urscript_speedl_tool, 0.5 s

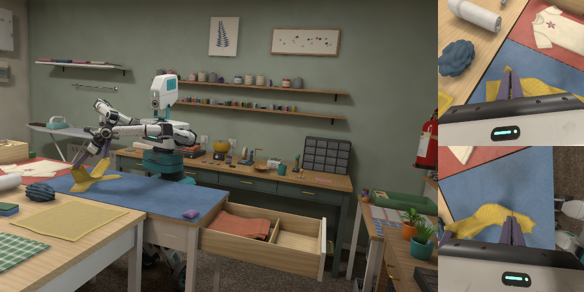R -682 451 1886, -14 98 -17, 62 22 76, 3. L -742 452 1641, -65 76 4, -19 -21 96, 4. Base. Camera 724, 1 17 98, 100 -8 0

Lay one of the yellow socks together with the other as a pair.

speedl(in_tool([-0.022, 0.055, 0.045, 0.11, 0.00, 0.00]), a=5) # right
rq_move(245) # right
speedl(in_tool([-0.041, -0.055, 0.019, -0.08, -0.05, -0.06]), a=5) # left
rq_move(255) # left
set_base([0.000, 0.000, 0.000])
